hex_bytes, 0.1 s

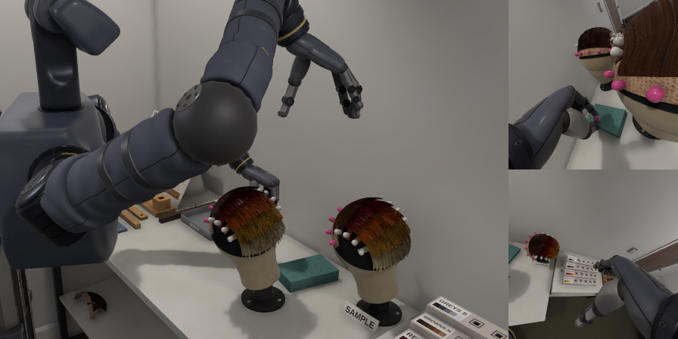R 115 231 897, 0 100 0, 98 0 21, 96, tips 15 -12 123, 21 106 124, 4 106 125, -13 107 122, -28 104 102. L 58 648 1364, 17 96 -21, -92 23 31, 0, tips 15 -37 124, 17 -58 126, 7 -45 63, -10 -42 56, -22 -41 51. Base. Camera 849, 1 36 93, 100 -3 0

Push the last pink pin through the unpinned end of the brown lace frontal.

8008008008008008000008008008008008008008008008008008008008008008008608B67A38657B180FFFF800800800800800800800800800800800800800800800800800800
